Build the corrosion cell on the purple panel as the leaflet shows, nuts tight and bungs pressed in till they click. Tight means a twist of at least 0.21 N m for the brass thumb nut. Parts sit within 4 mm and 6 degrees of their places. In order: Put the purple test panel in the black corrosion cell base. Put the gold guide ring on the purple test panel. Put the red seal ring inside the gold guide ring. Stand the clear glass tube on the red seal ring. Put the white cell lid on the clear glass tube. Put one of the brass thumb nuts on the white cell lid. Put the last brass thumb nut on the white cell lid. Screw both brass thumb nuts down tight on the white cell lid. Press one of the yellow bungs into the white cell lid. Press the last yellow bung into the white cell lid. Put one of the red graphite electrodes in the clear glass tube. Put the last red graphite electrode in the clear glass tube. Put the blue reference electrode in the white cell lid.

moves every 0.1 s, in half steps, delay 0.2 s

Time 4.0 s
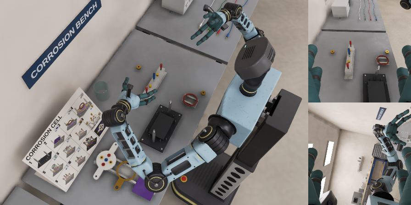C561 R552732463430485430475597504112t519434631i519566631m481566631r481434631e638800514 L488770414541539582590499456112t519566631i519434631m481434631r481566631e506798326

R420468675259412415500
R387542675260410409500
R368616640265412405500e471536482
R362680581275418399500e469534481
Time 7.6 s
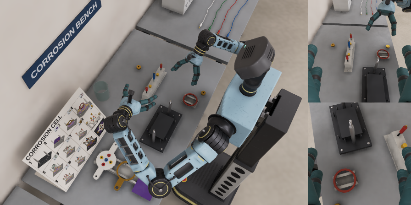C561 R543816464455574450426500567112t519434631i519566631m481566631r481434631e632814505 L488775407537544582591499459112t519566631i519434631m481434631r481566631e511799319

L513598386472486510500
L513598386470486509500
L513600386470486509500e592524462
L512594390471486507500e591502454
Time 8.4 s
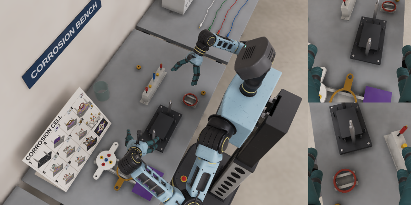C561 R543815464455574450426500567112t519434631i519566631m481566631r481434631e632814505 L491808369518568571597500476112t519566631i519434631m481434631r481566631e541809303

L503518479
hold
hold
hold
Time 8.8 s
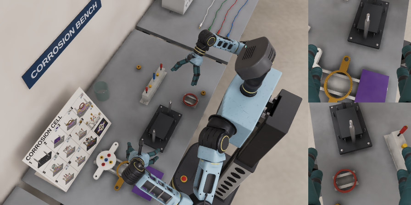C561 R543816464455574450426500567112t519434631i519566631m481566631r481434631e632814505 L491815361514574566598500479112t519566631i519434631m481434631r481566631e549807300

hold
hold
hold
L506498501
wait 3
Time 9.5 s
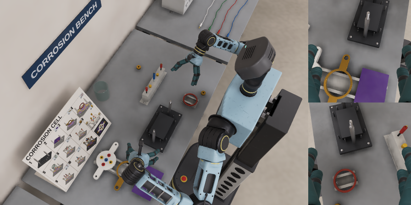C561 R543816464455574450426500567112t519434631i519566631m481566631r481434631e632814505 L492816360514574566598500479112t519566631i519434631m481434631r481566631e549807300

L500500500499498502500t500499500i500501500m500501500r500499500
L492504493495488502500t500496501i500506502m500506502r500494502
L483510489492474502500t500485504i500523505m500523505r500477505
L470518479486454501500t500494502i500509503m500509503r500491503
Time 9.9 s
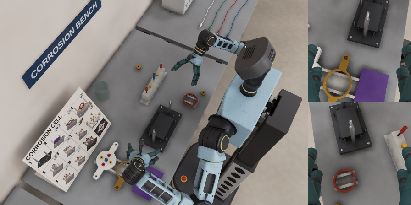C561 R543816464455574450426500567112t519434631i519566631m481566631r481434631e632814505 L492816360513574565598500480112t519565631i519434631m481434631r481566631e549807300

L461526472479434500500t500485503i500524503m500524503r500476503
L454536463472412496500t500501499i500499499m500499499r500501499
L451544460468394492500t500492501i500512501m500512501r500488501
L457550458468382487500t500511496i500483495m500483495r500517495
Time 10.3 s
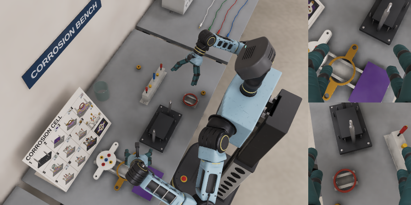C561 R543816464455574450426500567112t519434631i519566631m481566631r481434631e632814505 L486819357496580560600499508083t519552635i519453636m481453636r481547636e552808299

L465552460470376484500t500510497
L478554465474374481500i500484496m500484496r500516496
L489554466479372477500
L505554471486372476500
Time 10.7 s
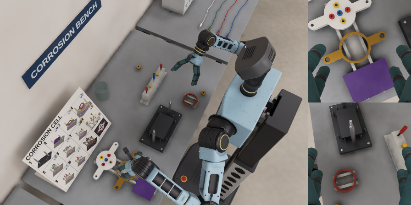C561 R543816464455574450426500567112t519434631i519566631m481566631r481434631e632814505 L478829349472591531572498569102t519560632i519442632m481442632r481558632e556807299

L517556473491370475500e473514512
L534556480497370476500e480506507
L546558482502372476500e489490496
L561558485504376480500e504478484
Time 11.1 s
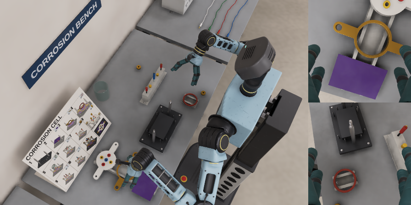C561 R543816464455574450426500567112t519434631i519566631m481566631r481434631e632814505 L478839343474597502504499600109t519563631i519438631m481438631r481562631e552807299

L571556487508380482500e523494492
L574550490509394487500e537502495
L569542495509412491500e544504499
L554534498506436494500
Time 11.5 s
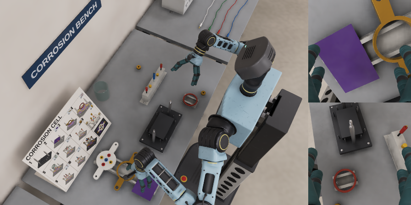C561 R543816464455574450426500567112t519434631i519566631m481566631r481434631e632814505 L488849341489599492436499577109t519563631i519438631m481438631r481562631e552805298

L539526499505456496500
hold
L512506500501490498500
hold
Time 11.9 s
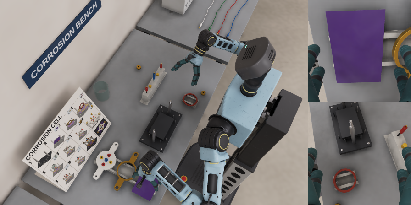C561 R543816464455574450426500567112t519434631i519566631m481566631r481434631e632814505 L497855340495600493412500548109t519563631i519438631m481438631r481562631e560807298

hold
hold
L503516499
L503532499
L504546500
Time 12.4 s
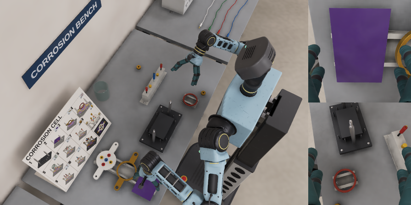C561 R543816464455574450426500567112t519434631i519566631m481566631r481434631e632814505 L498855340496600493411500546109t519563631i519438631m481438631r481562631e561807298

L502548501502500501500
L502548501
L502542501t500494500i500505500m500505500r500495500
L503530499t500496501i500504501m500504501r500496501
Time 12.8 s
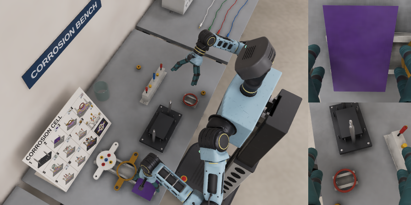C561 R543816464455574450426500567112t519434631i519566631m481566631r481434631e632814505 L498863340497600493411500546109t519563631i519438631m481438631r481562631e561808299

L503516499500500500500t500487502i500520503m500520503r500480503
Lt500475502i500538501m500538501r500462501
Lt500467500i500549496m500549496r500450496
Lm500548496r500451496
